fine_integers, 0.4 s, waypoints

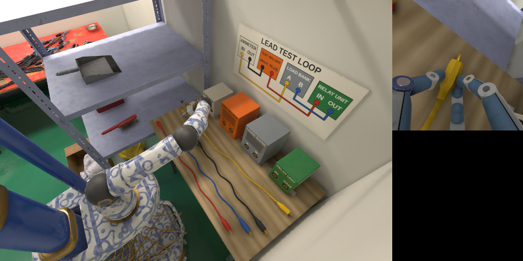R 588 356 856, -10 66 -75, 99 14 0, 10, tips 0 -29 145, 5 2 147, -5 2 147. Base. Camera 246 -379 1708, 29 54 -79, 85 -52 -5
58798,35591,85606,-16465,-19050,-6305,1027,0,-2924,14545,469,209,14717,-459,203,14672,0,0,0

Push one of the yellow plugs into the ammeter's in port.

58938,35566,85966,-16463,-19049,-6302,4213,0,420,12695,-3574,-2052,10096,3522,-2024,10123,4,20,1
